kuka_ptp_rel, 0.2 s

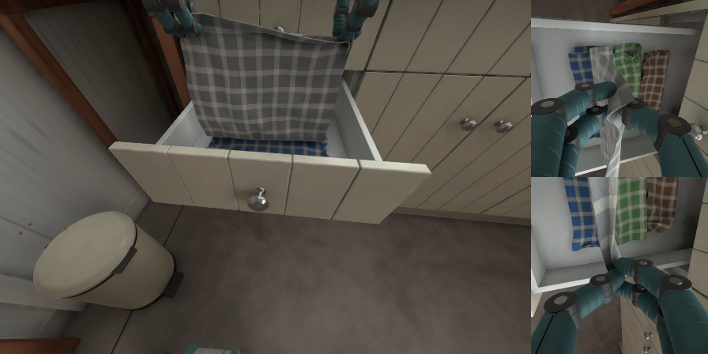R joints 127 54 -96 117 80 -72 92, 496 -66 850, 30 0 -95, 95 2 30, 0, tips 0 -4 146, 12 4 148, -12 1 145. L joints 130 70 -104 125 -101 65 86, 492 160 851, 31 0 -95, 95 0 31, 0, tips 0 -1 144, 12 -11 145, -12 -4 146. Torso joints 376. Base. Head 7 49. Camera 172 9 896, 66 8 -75, 12 -99 0

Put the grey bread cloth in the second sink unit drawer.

R: PTP_REL {A1 -1.21, A2 -0.31, A3 -0.36, A4 1.71, A5 -1.23, A6 0.30, A7 2.02}
L: PTP_REL {A1 -1.38, A2 -0.05, A3 -0.36, A4 1.63, A5 -1.59, A6 -0.32, A7 1.93}
L: GRIP(0.1)
